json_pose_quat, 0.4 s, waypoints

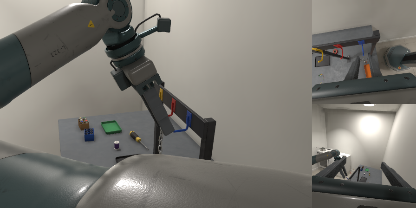R 474 124 1634, 57 82 -7, 82 -57 0, 128. L 524 470 1299, 29 -36 -89, -77 -63 0, 30. Camera 18 326 1551, 89 29 -36, 32 -95 4
{"right": {"position": [0.474, 0.124, 1.634], "rotation": [0.316, -0.649, -0.339, -0.603], "gripper": 0.128}, "left": {"position": [0.524, 0.470, 1.299], "rotation": [0.102, 0.877, -0.417, 0.216], "gripper": 0.030}}

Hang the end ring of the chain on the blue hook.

{"right": {"rotation": [0.316, -0.649, -0.339, -0.604]}, "left": {"position": [0.528, 0.465, 1.295], "rotation": [0.102, 0.878, -0.415, 0.216], "gripper": 0.027}}
